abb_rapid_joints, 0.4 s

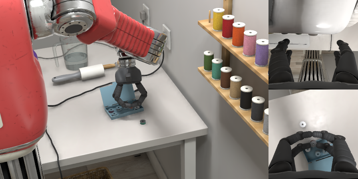R joints 40 41 -47 54 63 -90 -76, 454 -455 44, -30 6 -95, 20 98 0, 0, tips 18 -9 130, 18 4 130, -18 15 131, -18 -15 131. L joints 68 14 -77 91 -113 97 -17, 471 -7 245, 0 0 -100, 0 -100 0, 126, tips 18 74 147, 18 -74 147, -18 -74 147, -18 74 147. Torso joints 558. Camera -876 -155 878, 85 -20 -49, -27 -96 -6
T_ROB_R: MoveAbsJ [40.2,41.4,-47.2,53.6,62.8,-90.1,-76.1], vmax, fine, tool0;
T_ROB_R: g_MoveTo 0.0;
T_ROB_R: Set_thumb [18.4,-8.7,130.3];
T_ROB_R: Set_index [18.4,4.3,130.0];
T_ROB_R: Set_middle [-18.4,14.7,130.9];
T_ROB_R: Set_ring [-18.4,-14.8,130.9];
T_ROB_L: MoveAbsJ [67.6,13.6,-77.0,90.7,-112.6,96.9,-16.9], vmax, fine, tool0;
T_ROB_L: g_MoveTo 126.1;
T_ROB_L: Set_thumb [18.4,74.0,146.6];
T_ROB_L: Set_index [18.4,-74.1,146.5];
T_ROB_L: Set_middle [-18.4,-74.1,146.5];
T_ROB_L: Set_ring [-18.4,74.1,146.5];
Set_torso [557.6];

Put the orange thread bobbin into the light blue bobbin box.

T_ROB_R: MoveAbsJ [43.9,34.9,-48.6,45.1,60.6,-88.5,-77.0], vmax, fine, tool0;
T_ROB_R: Set_thumb [18.4,-7.1,128.8];
T_ROB_R: Set_index [18.4,2.1,128.3];
T_ROB_R: Set_middle [-18.4,11.3,129.1];
T_ROB_R: Set_ring [-18.4,-11.3,129.2];
